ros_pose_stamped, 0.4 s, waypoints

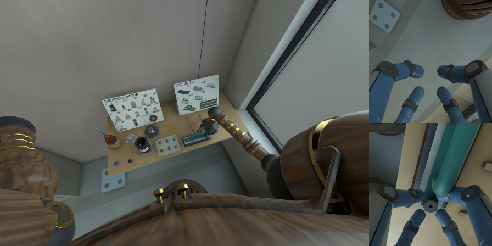R 534 -286 877, 0 0 -100, 94 -35 0, 34, tips 0 -27 178, 28 0 179, 0 27 179, -27 1 179. L -8 594 1174, 0 0 -100, 0 -100 0, 40, tips 0 30 179, 30 0 179, 0 -29 179, -30 0 179. Base. Head -10 58. Camera 102 -11 1799, 52 -10 -85, -18 -98 0
right_pose: {position: {x: 0.5342, y: -0.2862, z: 0.8770}, orientation: {x: 0.823, y: 0.568, z: 0.001, w: 0.002}}
right_gripper: {position: 0.0345}
right_thumb: {thumb_x: 0.0000, thumb_y: -0.0273, thumb_z: 0.1784}
right_index: {index_x: 0.0275, index_y: -0.0001, index_z: 0.1788}
right_middle: {middle_x: 0.0004, middle_y: 0.0268, middle_z: 0.1788}
right_ring: {ring_x: -0.0273, ring_y: 0.0005, ring_z: 0.1788}
left_pose: {position: {x: -0.0078, y: 0.5940, z: 1.1741}, orientation: {x: 1.000, y: -0.002, z: 0.001, w: 0.002}}
left_gripper: {position: 0.0395}
left_thumb: {thumb_x: 0.0000, thumb_y: 0.0298, thumb_z: 0.1791}
left_index: {index_x: 0.0296, index_y: 0.0000, index_z: 0.1787}
left_middle: {middle_x: 0.0000, middle_y: -0.0293, middle_z: 0.1787}
left_ring: {ring_x: -0.0296, ring_y: 0.0001, ring_z: 0.1786}
base: {forward: 0.0000, left: 0.0000, turn_left: 0.000}
head: {pan: -0.182, tilt: 1.013}

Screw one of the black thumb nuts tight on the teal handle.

right_pose: {position: {x: 0.5342, y: -0.2863, z: 0.8769}, orientation: {x: 0.824, y: 0.567, z: 0.001, w: 0.001}}
right_gripper: {position: 0.0215}
right_thumb: {thumb_x: 0.0000, thumb_y: -0.0208, thumb_z: 0.1794}
right_index: {index_x: 0.0197, index_y: -0.0001, index_z: 0.1790}
right_middle: {middle_x: 0.0004, middle_y: 0.0190, middle_z: 0.1790}
right_ring: {ring_x: -0.0195, ring_y: -0.0002, ring_z: 0.1789}
left_pose: {position: {x: -0.0076, y: 0.5940, z: 1.1740}, orientation: {x: 1.000, y: -0.002, z: 0.001, w: 0.002}}
left_gripper: {position: 0.0400}
left_thumb: {thumb_x: 0.0000, thumb_y: 0.0299, thumb_z: 0.1793}
left_index: {index_x: 0.0299, index_y: 0.0000, index_z: 0.1788}
left_middle: {middle_x: 0.0000, middle_y: -0.0297, middle_z: 0.1789}
left_ring: {ring_x: -0.0299, ring_y: 0.0000, ring_z: 0.1788}
